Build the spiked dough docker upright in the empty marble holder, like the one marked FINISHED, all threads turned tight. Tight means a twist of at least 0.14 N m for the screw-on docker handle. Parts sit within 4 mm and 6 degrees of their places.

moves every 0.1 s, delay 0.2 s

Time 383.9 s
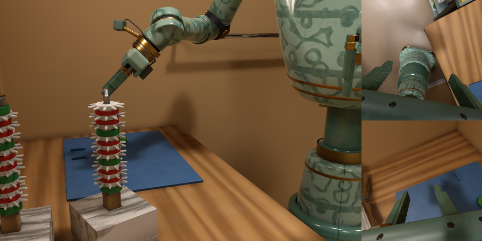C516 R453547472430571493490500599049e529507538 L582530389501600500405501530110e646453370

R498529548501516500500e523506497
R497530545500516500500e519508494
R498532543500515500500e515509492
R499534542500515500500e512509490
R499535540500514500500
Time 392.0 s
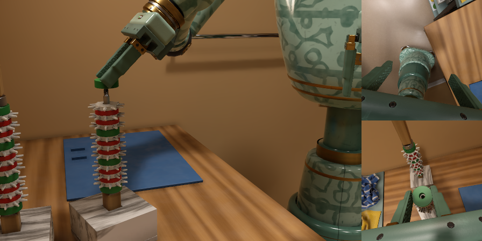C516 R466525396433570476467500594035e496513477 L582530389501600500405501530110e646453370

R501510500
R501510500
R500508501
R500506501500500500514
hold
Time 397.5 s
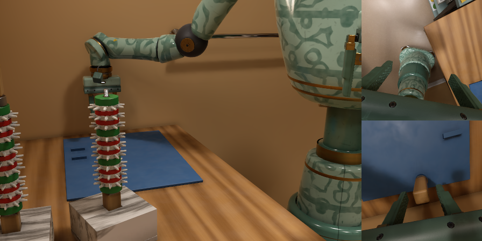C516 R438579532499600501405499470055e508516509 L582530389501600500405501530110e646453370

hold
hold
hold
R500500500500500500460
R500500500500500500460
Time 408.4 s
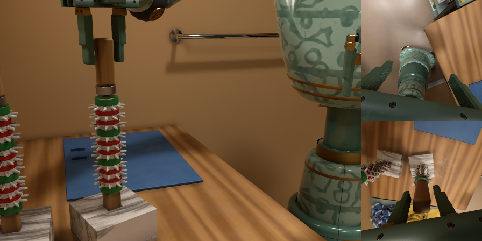C516 R468518398499600500558501581044e481491463 L582530389501600500405501530110e646453370

R500499501500448501500
R501499501500448500500
R501499500500448500500
R500500500500448501500
R500500500500449501500
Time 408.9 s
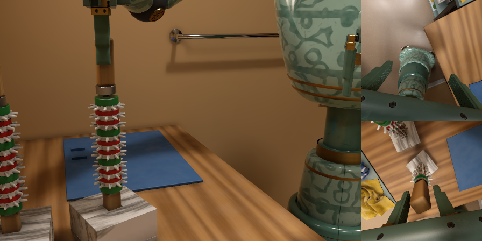C516 R468518398500600499465501594044e481492463 L582530389501600500405501530110e646453370

R500500501500449500500
R501499501500448500500
R501499500500448500500
R500499500500448500500
R500500500500448500500
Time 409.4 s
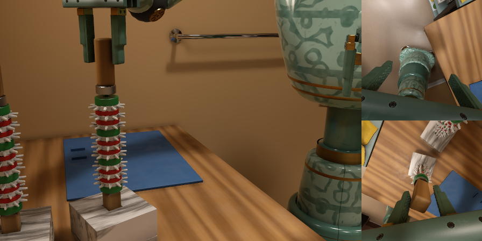C516 R468518398500600499403500523044e481492463 L582530389501600500405501530110e646453370

R500500501500450500500
R501500501500466500500
R501499500500487500500
hold
R500499500500500500460
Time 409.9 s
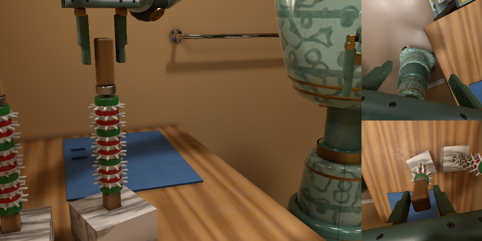C516 R468518398500600500410500455044e481492463 L582530389501600500405501530110e646453370

R500500501500500500460
R500500501500500500460
R500500501500501500490
R500500500500502500490
R500500500500518500490
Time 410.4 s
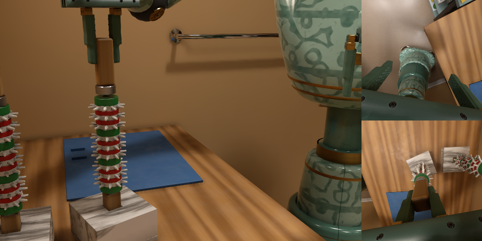C516 R468518398500600499411500455025e481492463 L582530389501600500405501530110e646453370

R500500500500539500500
R501500500500551500500
R501500500500553500500
R500500500500553500500
R500500501500553500500
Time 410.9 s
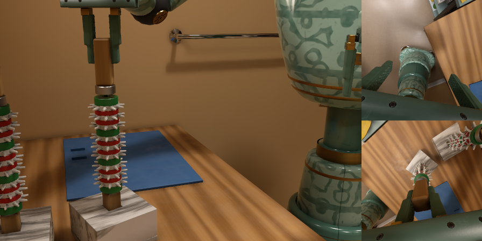C516 R468518398500600499401500513025e482493462 L582530389501600500405501530110e646453370

R500500501500554500500
R500500500500554500500
R500500500500553500500
R500500500500553500500
R500500500500554500500
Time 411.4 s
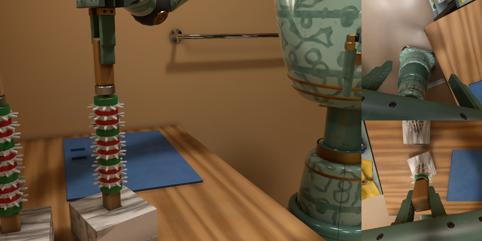C516 R468518398500600499468501595025e483494462 L582530389501600500405501530110e646453370

R500500500500553500500
R500500501500553500500
R500500501500554500500
R500500500500554500500
R500500500500554500500
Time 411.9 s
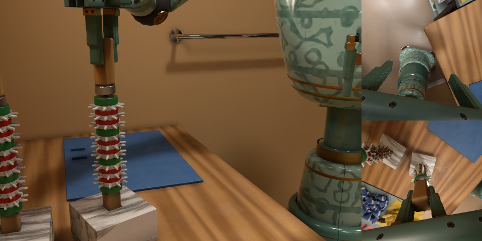C516 R468518398499600499563501577025e482494462 L582530389501600500405501530110e646453370

R500500500500553500500
R500500501500553500500
R500500501500553500500
R500500501500552500500
R500500500500541500500
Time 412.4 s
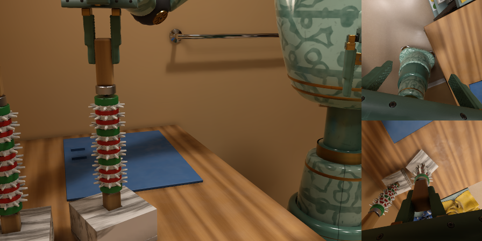C516 R468518398499600500600501497025e482494462 L582530389501600500405501530110e646453370

R500500500500527500500
R500500500500520500500
R500500501500518500500
R500500501500517500500
R500500500500518500500
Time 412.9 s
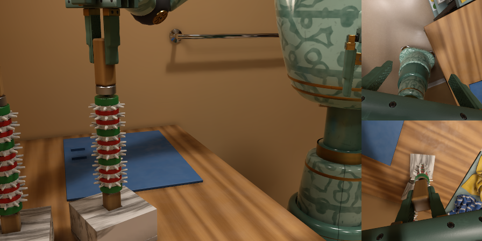C516 R468518398499600500577500437025e482493462 L582530389501600500405501530110e646453370

R500500500500530500500
R501500500500543500500
R501500501500533500500
R500500501500513500500
hold
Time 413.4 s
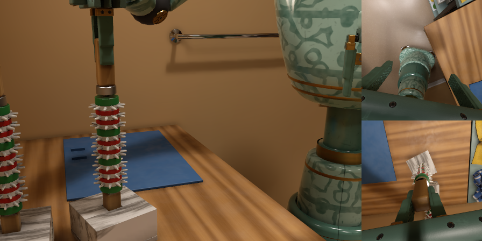C516 R468518398500600500536500407025e482493462 L582530389501600500405501530110e646453370

hold
R500500500500500500519
hold
hold
hold
